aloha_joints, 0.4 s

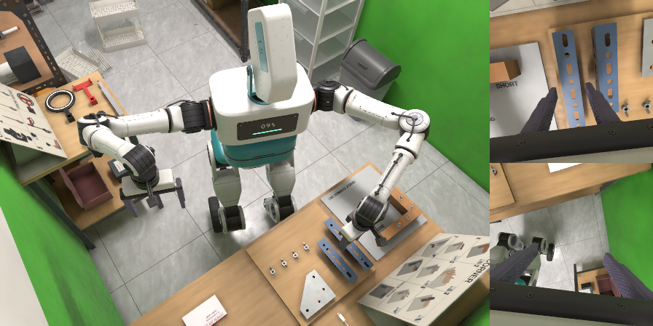R joints 147 70 -113 104 -63 115 -143, 350 -380 296, 0 0 -100, 0 -100 0, 128. L joints 109 39 -117 94 104 -75 72, 496 217 61, 0 0 -100, 39 -92 0, 56. Torso joints 275. Base. Camera 880 -246 1312, -52 12 -84, 22 98 1
[1.908, 0.687, -2.049, 1.635, 1.824, -1.301, 1.251, 0.44, 2.565, 1.221, -1.972, 1.823, -1.105, 2.009, -2.501, 1.00, 0.275, 0.000, 0.000, 0.000]

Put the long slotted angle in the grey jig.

[1.903, 0.687, -2.051, 1.635, 1.819, -1.296, 1.251, 0.13, 2.565, 1.220, -1.972, 1.823, -1.105, 2.009, -2.501, 1.00, 0.275, 0.000, 0.000, 0.000]
